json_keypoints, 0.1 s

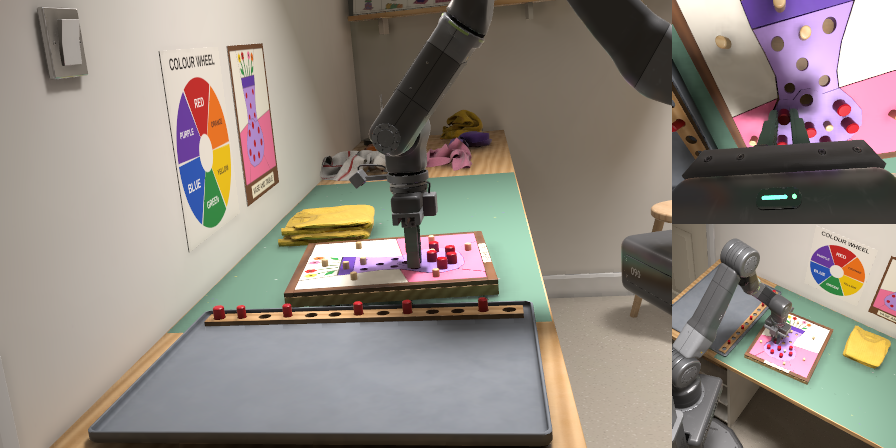R 454 -297 45, 0 0 -100, -36 -93 0, 17. Base. Camera 733 960 420, -12 -97 -23, -98 14 -10
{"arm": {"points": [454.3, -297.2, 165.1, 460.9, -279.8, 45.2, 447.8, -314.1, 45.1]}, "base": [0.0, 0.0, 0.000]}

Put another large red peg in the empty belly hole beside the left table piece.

{"arm": {"points": [454.0, -297.1, 165.1, 463.5, -272.8, 45.2, 445.1, -321.2, 45.1]}}
